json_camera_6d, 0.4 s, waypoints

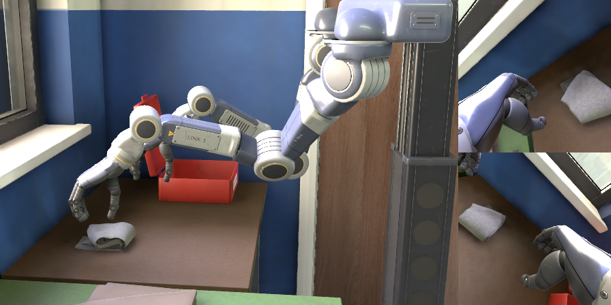R -203 61 1565, -9 97 24, -100 -8 -5, 62, tips 15 8 124, 21 85 125, 4 85 125, -13 86 121, -28 88 109. L -292 135 1330, -1 97 24, 100 1 -1, 42, tips 15 -18 124, 21 -76 126, 4 -75 125, -12 -76 122, -28 -78 109. Base. Camera 1362, 0 -97 -24
{"right": {"position": [-0.203, 0.061, 1.565], "rotation": [0.028, 0.240, -0.970, -0.995, -0.083, -0.049], "gripper": 0.062, "thumb": [0.015, 0.008, 0.124], "index": [0.021, 0.085, 0.125], "middle": [0.004, 0.085, 0.125], "ring": [-0.013, 0.086, 0.121], "little": [-0.028, 0.088, 0.109]}, "left": {"position": [-0.292, 0.135, 1.330], "rotation": [0.016, -0.242, 0.970, 1.000, 0.012, -0.013], "gripper": 0.042, "thumb": [0.015, -0.018, 0.124], "index": [0.021, -0.076, 0.126], "middle": [0.004, -0.075, 0.125], "ring": [-0.012, -0.076, 0.122], "little": [-0.028, -0.078, 0.109]}, "base": [0.000, 0.000, 0.000]}

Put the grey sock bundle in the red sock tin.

{"right": {"position": [-0.250, 0.107, 1.481], "rotation": [-0.043, 0.238, -0.970, -0.979, -0.204, -0.007], "gripper": 0.062, "thumb": [0.015, 0.008, 0.124], "index": [0.021, 0.085, 0.125], "middle": [0.004, 0.086, 0.125], "ring": [-0.013, 0.086, 0.121], "little": [-0.027, 0.088, 0.109]}, "left": {"position": [-0.220, 0.135, 1.228], "rotation": [0.136, -0.241, 0.961, 0.991, 0.032, -0.132], "gripper": 0.043, "thumb": [0.015, -0.018, 0.124], "index": [0.021, -0.076, 0.125], "middle": [0.004, -0.076, 0.125], "ring": [-0.012, -0.076, 0.122], "little": [-0.028, -0.078, 0.109]}, "base": [0.000, 0.000, 0.000]}
